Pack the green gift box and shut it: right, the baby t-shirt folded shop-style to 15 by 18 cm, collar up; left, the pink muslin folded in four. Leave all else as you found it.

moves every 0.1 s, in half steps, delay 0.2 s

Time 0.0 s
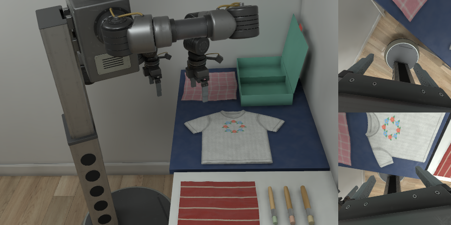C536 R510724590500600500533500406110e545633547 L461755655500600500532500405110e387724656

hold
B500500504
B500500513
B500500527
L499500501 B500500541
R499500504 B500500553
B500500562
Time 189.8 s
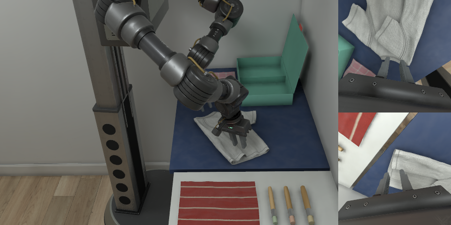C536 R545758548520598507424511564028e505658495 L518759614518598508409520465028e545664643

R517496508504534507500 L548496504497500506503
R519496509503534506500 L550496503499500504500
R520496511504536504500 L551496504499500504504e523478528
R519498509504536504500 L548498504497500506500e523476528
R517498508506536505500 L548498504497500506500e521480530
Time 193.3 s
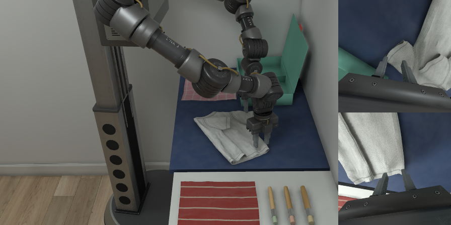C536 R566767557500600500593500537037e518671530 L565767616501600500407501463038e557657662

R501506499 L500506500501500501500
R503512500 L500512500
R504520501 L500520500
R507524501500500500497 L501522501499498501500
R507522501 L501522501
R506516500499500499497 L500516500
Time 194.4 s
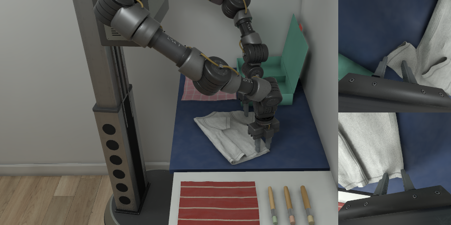C536 R568773557500600500593500537034e519673536 L566773616499600500407499462038e555661660

hold
L500502500
R500502500 L500504500
R500504500 L499506499
R499506501
R500506500 L499504501
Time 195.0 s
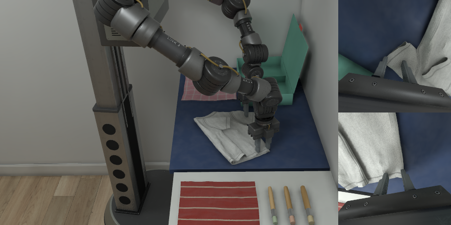C536 R568773557500600500593500537034e519673536 L566773616500600500407500462038e554661660

R500506500 L500506500
R500504500 L500506500
R499504501 L500506500
R500506500500500500496 L500506500500500500495
R500506500 L500506500
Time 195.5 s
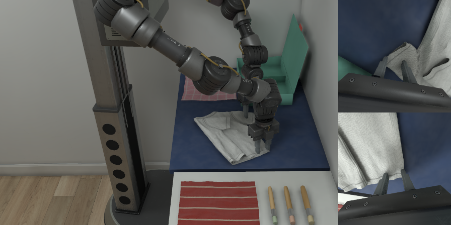C536 R568775557500600500593500537034e519673537 L565775616499600500407499462038e554662659

R499506501500500500495 L500504500
L501506501
R500504500
hold
R500506500501500501497 L500506500500500500496
hold
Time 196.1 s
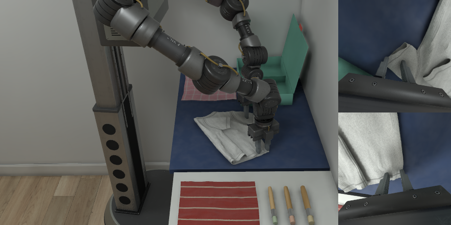C536 R568775557501600499593500537029e519673538 L565775616500600500407500463033e553663659

L499504501
hold
R500504500500500500495 L501506501501500501496
hold
R499506499
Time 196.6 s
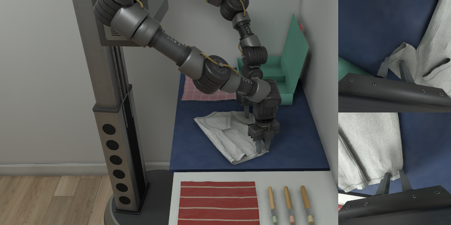C536 R568775557500600500593500537022e520673538 L565775616500600500407500463025e553663659

L500504500
R499506499500500500496 L500504500500500500496
hold
L500506500
hold
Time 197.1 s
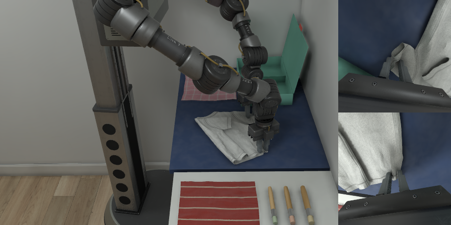C536 R568775557500600500593500537018e519673538 L565775616500600500407500463021e553663658

R499504499500500500496 L500506500500500500495
hold
R500506500
L500504503
R500506500501500501496 L500504503499500501496
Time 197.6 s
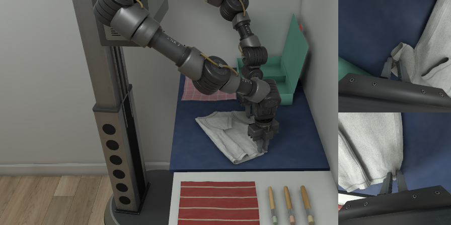C536 R568775557501600500593500537014e519673538 L565775616500600500407500462017e553663658

L501506501
hold
hold
R500504497499500501497 L500506500500500500497
L500506500500500500505
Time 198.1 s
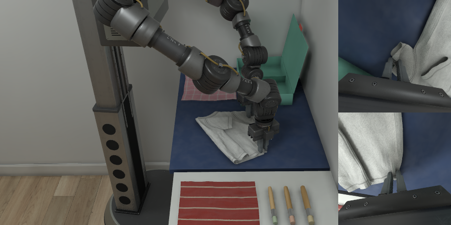C536 R568775557500600500593500537010e519673538 L565775616500600500407499463013e553663659

R500506497500500500500 L500506500501500501490
hold
R499506499500500500497 L500504500500500500506
hold
L501506501
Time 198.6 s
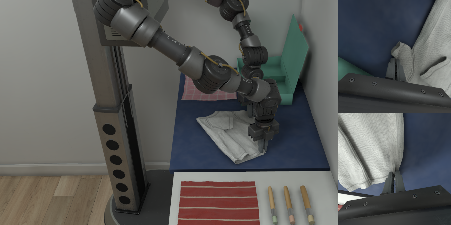C536 R568775557500600500593500538004e520673538 L565775616499600500407500462002e553663658

hold
L500506503500500500495
hold
hold
hold
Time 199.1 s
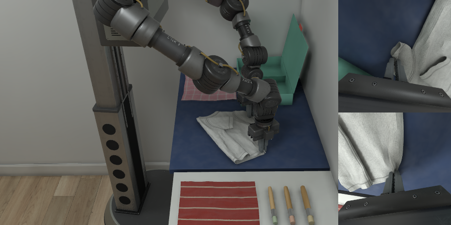C536 R568775557500600500593500538003e520673538 L565775616500600500407500463003e553663659

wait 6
R499502499 L500500500
R499500499501500499500 L499494501503500500500
R500496497503500494500 L496484499503500497500
R500490497504500490500 L493474496501500496500
R497486497507500487500 L487466493503500494500
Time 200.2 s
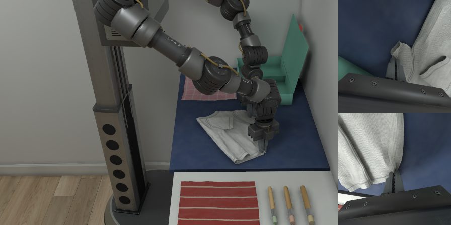C536 R568775557501600500593499538003e519673537 L565775616500600501407500463002e553663659

R496484499508500486500 L483464492504498493500
R496486499508500486500 L478468491505498491500
R497486497508500483500 L474474489505498491500
R494488497508500483500 L467478485504500490500
R490490496508500480500 L461478483504500490500
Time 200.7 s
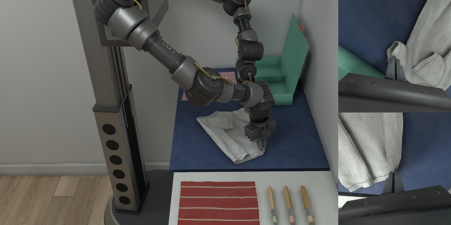C536 R567771556513599505592486537003e512675524 L561766614506600504408507462002e556659660

R487490496509500478500 L456482480505498489500
R484492496509500478500 L453486480507498487500e485500458
R487494496509500481500 L456492480507498487500
R487500496509500481500 L461496483505500489500
R490502496509500481500 L464504486505500489500
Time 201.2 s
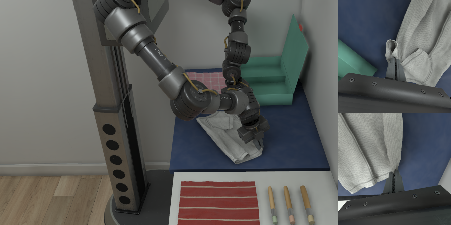C536 R564769555531594513587466535003e498678508 L550761609518598508410519461002e553658651

R491504497509500481500 L466508487505500489500
R491504497508500483500 L467512485507500487500
R489504498508500483500 L467516485507500487500
R489506498508502483500 L468520487504500487500
R490508499508502483500 L470524488504500487500
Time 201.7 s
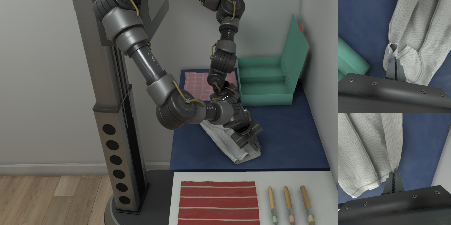C536 R562770554545587520581451532003e488681502 L541764605528595513412531463002e545663641

R491508497507502484500 L476528491505500489500
R493508499507500487500 L480526492504500490500e457534482
R494506497504500490500 L484520493503500494500e467528491
R497504497503500494500 L489514498501500496500
hold
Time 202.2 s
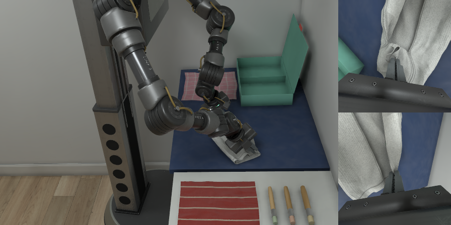C536 R560771554555580524575440529003e481683500 L535770603536592516415539464002e536669635

R500502500
hold
hold
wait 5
L500500500e495520517
Le488540533
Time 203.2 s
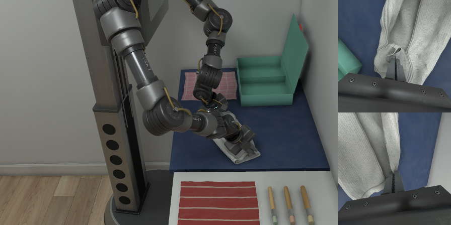C536 R559772554556579525574439528003e479684500 L534771603537591516416540464002e533671634

Le483548542
Le480546539
Le476546538
Le473544535
Le470542535
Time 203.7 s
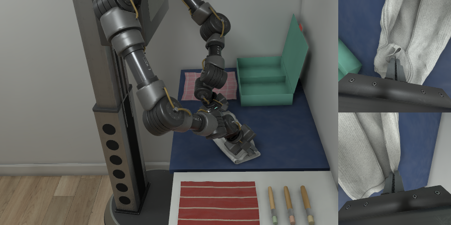C536 R559772554556579525574439528003e480684500 L534771603537592516416540464002e530680642

Le467540535
Le466538534
Le466536534
Le467534535
L501500501e466530536
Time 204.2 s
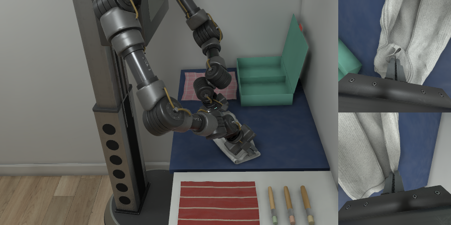C536 R559772554556579525574439528003e479684500 L534771603537592516416540464002e523690651

L501500501501500499500e471526533
L499500501e475522529
L494500500500500500500
R497500500499500499500 L491500497
R494498497 L486500492499500501500
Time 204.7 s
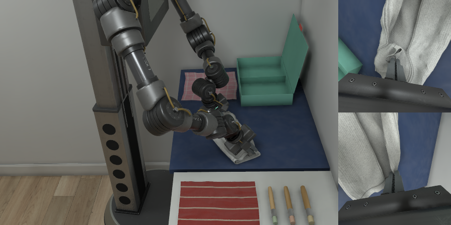C536 R559772554556579525574439528003e479684500 L534771603537591517416541464002e515698659

R491496497 L481500491497500503500
R491496497501500499500 L478498491
R491496497 L479498494499500501500
R493498499 L483500495499500501500
R496498499500502500500 L489500495
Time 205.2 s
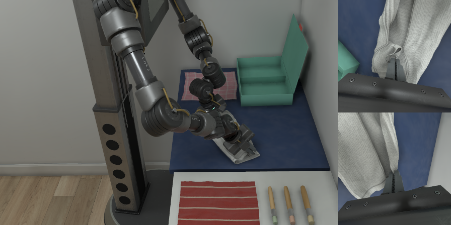C536 R558771553557579524573438528003e478684499 L531771601535592516415539464002e513699659

L494500497
hold
hold
L506500503
L510500504499500501500
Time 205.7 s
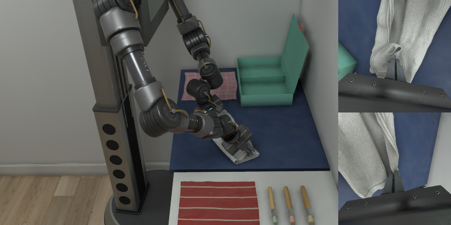C536 R557771553557579524574438528003e477683498 L528771600535593515415538463002e511700659

L513498507
R500500500500500500510 L513498507500500500510
R500498500500500500507 L507498504500500500509
R500496500500500500517 L501498501500500500520
R500494500 L499496501
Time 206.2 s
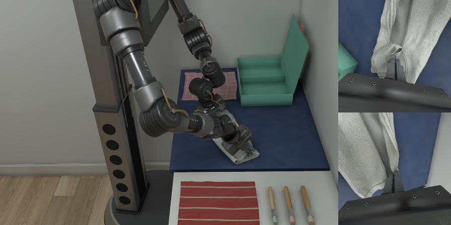C536 R557771553557579524574438528007e477683498 L531771602534593515415537463009e512700660

hold
R500496500 L500496500
R500496500 L500496500
R499494499 L499494499
R496492499500500503500 L496492499501502501500
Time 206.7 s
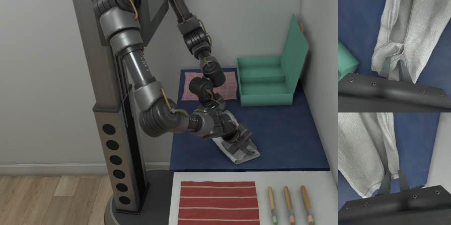C536 R557770553557579524574438528020e477683498 L531770602534593515415537463022e512700660

R493486499502502507500 L493486499502506504500
R491482497502504507503 L491482497500508506503
R489480498502508510503 L491478497500512508500
R484480496502512513500 L493476502502514510500
R484478496503512514500 L495476506502516510500e455516504
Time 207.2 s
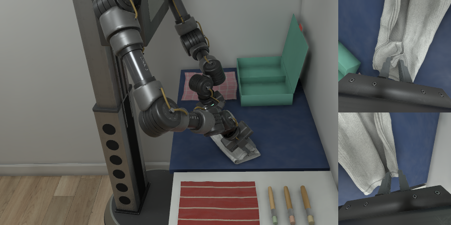C536 R555766552553581523578442525023e477681495 L529766601531594513411533468025e507702660

R484478496503512514500 L496478507502518510500e458516510
L497486506502512507500e472512515
R497494500502504504500 Le491506519
R500500500 Le502506524
R500500500500500500500 Le504504525
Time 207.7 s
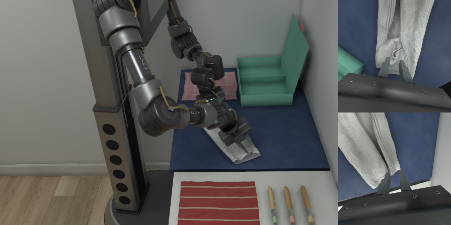C536 R552762551548585521584449517023e477679493 L528762602525596511406527479025e498705663

R500500500 Le504504523
Le504504523
R497496500500502503503 L500498503499504501503
R490490502502508510500 L500490506499512507500
R485484505503516514504 L502486510500520511504
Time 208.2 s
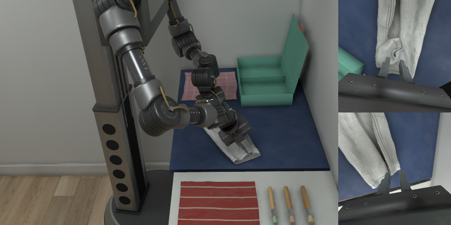C536 R552762551547586521585449516023e478679493 L528761602525596511406527480025e499706668

R479480511503520517500 L503484517500526514500
R479482511503518517500 L506486520500524514500e465508505
R487490507502510510500 L505492513e482506513
Le502502518
hold
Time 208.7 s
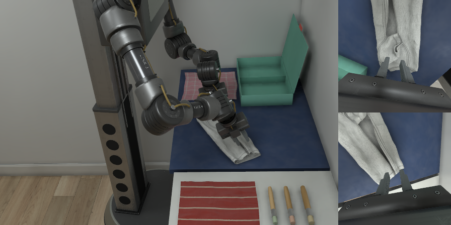C536 R548758553539590517591460503027e480678494 L529758606516598508401517496029e491708669

L500500500e510500518
Le512500522
hold
R495496506502506504503 L503496508500508503503e499502513
R483490515502516513500 L509492520499520510500
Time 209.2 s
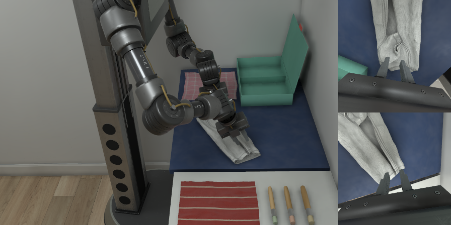C536 R548758553539590517591460503027e480678494 L529758606517598508402517496029e493708673

R477484519503522517503 L514490529498528514504
R474482522502524518500 L515490531498530514500
R478488518500520514500 L512494528498526511500
R486492515500514511500 L509496520499518507500
R493496504 L506498511499510504500
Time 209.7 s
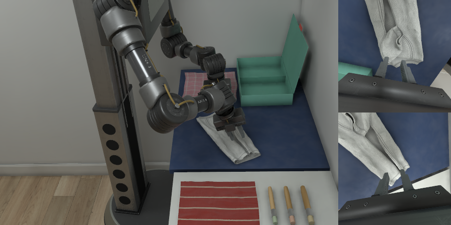C536 R543755557531594514595470488031e483679497 L532756611508600504401508515033e487709674

hold
hold
R499500501
hold
hold
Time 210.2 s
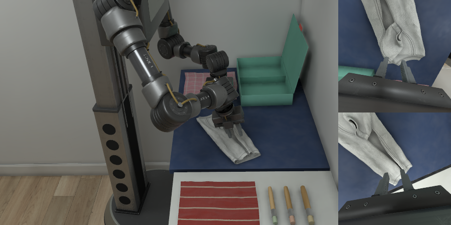C536 R542754558528595512595474484031e485679499 L533756613506600502402505522033e483710672

R500500500500502500500
B500500496
B500500483
B500500465
R497500497 B500500449
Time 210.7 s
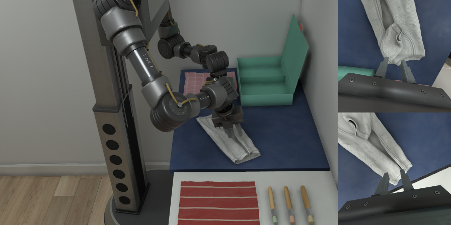C536 R541754558529595512595474482031e485679499 L533756613506600502403505522033e484710672

B500500439
R497500497 B500500434
R499500499 L499500499 B500500435
B500500443
B500500455
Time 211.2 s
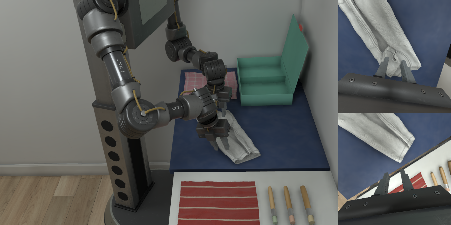C536 R525754538530595506589474463031e461679493 L529756594506600501409505542033e492709664

B500500472
R503500503 B500500489
R504500504 L503500503
hold
hold
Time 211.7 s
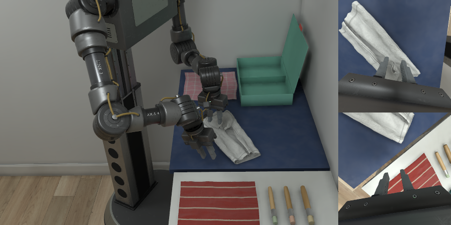C536 R514754530531595502584474453031e442679492 L524756584506600501415505552033e497709656

hold
hold
hold
L505498494497502497500
L515490478490506490500
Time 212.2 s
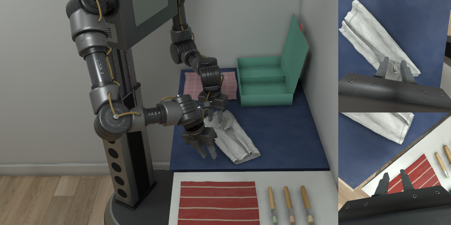C536 R515754530531595502584474453031e442679492 L524756585506600500415505552033e497709657

L527480457484512482500
L535472439475518477500
L534468425468524473500
L525466424464532474500e602480508
L509470435464540480500e615470509
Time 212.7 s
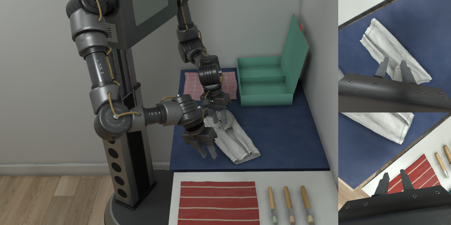C536 R515754530531595502584474453031e442679492 L530752575519597486422524558033e505709657

L492484459470546488500e624458515
L481504494480548498500e629446523
L479524537495546509500e627434526
L486542583509542517500e618426532
L498552622522534521500e610420535
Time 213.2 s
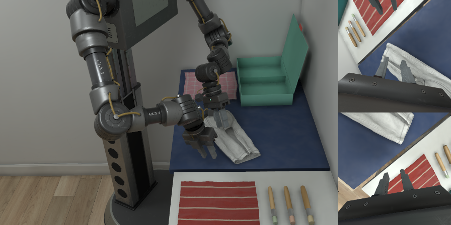C536 R515754530531595502584474453031e442680492 L530748565519587455451548573033e536700660

L512552651535524522500e600418537
L524542665540514521500e584420533
L529528659542506520500e567428530
L530518641539500514500e550440525
L526508612531496510500e537452519
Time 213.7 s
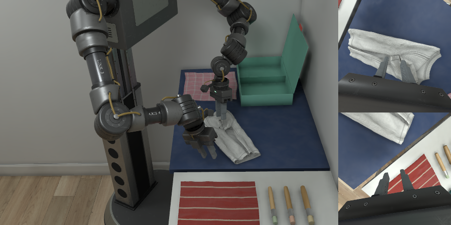C536 R515754530531595502584474453031e442679492 L532759599495597476463521590033e562680669

L516502573521496506500e523470511
L508500535
L502500510504500501500
hold
hold
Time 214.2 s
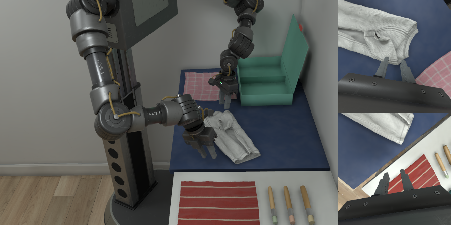C536 R515754530531595502584474453031e442680492 L537761619489599494460501592033e570670674

hold
R502500507
R503500517501500501503 L501500501500500500503
R508500532504506504500
R513500545507514507500 L500500503
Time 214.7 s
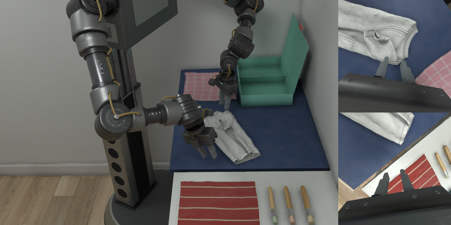C536 R515754531531595503584474453034e443680493 L537761619489599495460500592033e570670674

R516500559509518508500
R516500567509520508500 L500500503
R514500570509520508500
R512500569507520510503e558508541 L500500503
R511500568506518508500e566494532 L499500501497500500503
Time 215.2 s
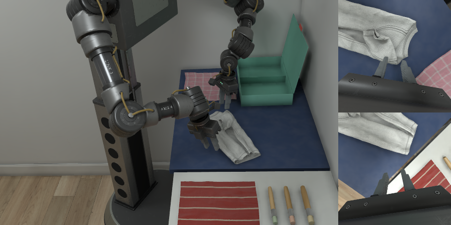C536 R518755544526597505579482441034e451684500 L537761619489599495460500592036e570670674

R511502568506518508500e569484526
R506502566506518508500e565482528 L501502501
R503502566506518508500e563480529 L501502501
R499502565504516507500e560480532 L500502503
R499502565503516506503e559482536
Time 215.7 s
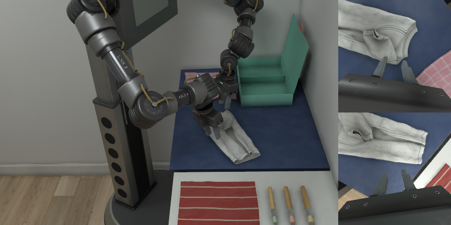C536 R521755562520598507568491428037e467683508 L537761620489599494460501592039e570670676

R496502565503514506500e551488542 L499502501
R495504564502514504500e549488544 L500502503499500499503
R491504568502514504500e551484548 L500502503
R488506571502514504500e547490558
R484508575499514504500e543492565 L499502501
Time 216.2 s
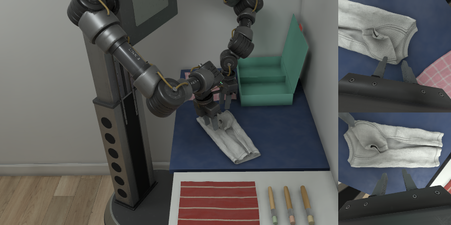C536 R520756580516599507557496418040e484678520 L537762620490599493460502592042e570671677

R484510575499514504500e538496571 L499504501
R484512575499514504500e536494572 L499504501
R481516573499512504500e528500573 L499504501
R484516567499510501500 L500504503
R485516560499510501500
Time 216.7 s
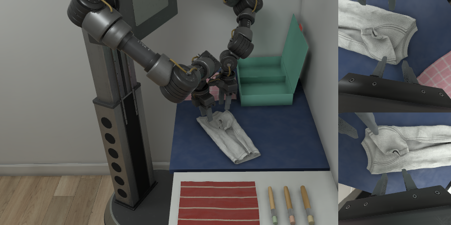C536 R516759599513599504547497412040e494677538 L537763621490599493460502592042e570671677

R487516546499508501500 L499504501
R490518534500506500500 L497508500
R495520523 L500514500
R498522517500502500500 L500518500
R499524513500502500500 L500522500
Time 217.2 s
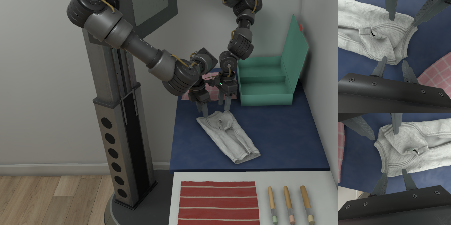C536 R513763610512599502541497409040e493680549 L536764621489599493460502592042e569671677

R498528511 L499524501
R497528506 L500524503
R499524504 L499522501
R499518501 L500516500
R500512500 L499508499
